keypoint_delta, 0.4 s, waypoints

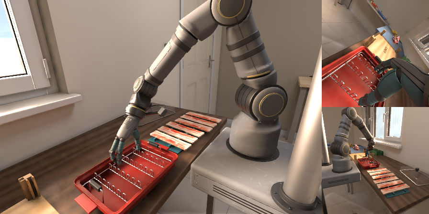R -111 316 449, -2 100 0, -61 -1 -80, 72, tips 13 -3 104, 18 81 106, 3 82 105. Base. Camera 410, -1 34 94, 100 3 0

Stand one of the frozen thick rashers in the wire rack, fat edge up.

R500498503503498496502501512t500505500i500495500m500494500 B500500500
